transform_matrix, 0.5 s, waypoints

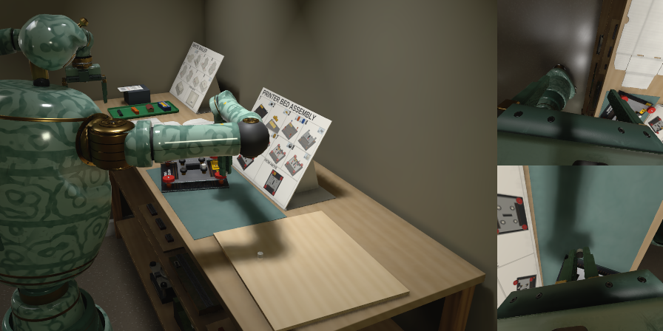R 503 -259 93, 0 0 -100, -97 23 0, 13. L 463 286 239, 0 0 -100, 78 -62 0, 110. Base. Camera -618 -1026 720, 78 47 -41, 52 -85 1
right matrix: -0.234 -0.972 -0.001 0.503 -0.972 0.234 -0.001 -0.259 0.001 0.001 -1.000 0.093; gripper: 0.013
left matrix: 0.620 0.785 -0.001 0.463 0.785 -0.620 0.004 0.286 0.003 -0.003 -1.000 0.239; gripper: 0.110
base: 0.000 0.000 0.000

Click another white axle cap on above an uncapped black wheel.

right matrix: -0.232 -0.973 0.000 0.515 -0.973 0.232 0.004 -0.132 -0.003 0.001 -1.000 0.093; gripper: 0.000
left matrix: 0.620 0.785 -0.001 0.463 0.785 -0.620 0.003 0.286 0.002 -0.003 -1.000 0.239
